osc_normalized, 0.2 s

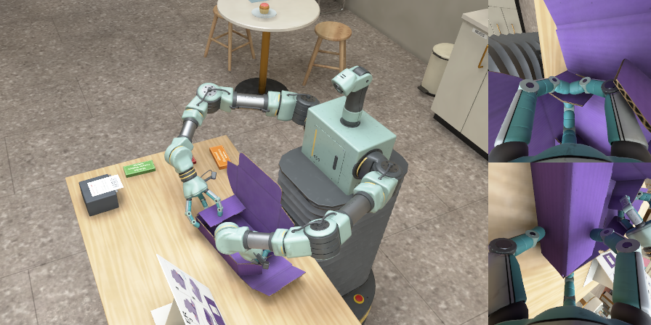R 526 -89 866, -16 63 -76, 37 75 55, 83, tips 0 -51 147, 38 22 147, -47 26 146. L 420 128 844, -68 -4 -74, 62 51 -59, 0, tips 0 6 131, 5 -3 132, -10 -7 132. Base. Camera 1046 907 2127, -41 -62 -67, -85 52 4

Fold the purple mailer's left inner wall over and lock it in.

[0.000, 0.000, 0.000, 0.000, 0.000, 0.000, -0.10, 0.000, 0.000, 0.000, 0.000, 0.000, 0.000, 0.039, -0.023, 0.003, 0.000, 0.000, 0.000, 0.000, 0.000, 0.000, 0.80, 0.000, 0.000, 0.000, 0.000, 0.000, 0.000, 0.000, 0.000, 0.000, 0.000, 0.000, 0.000]
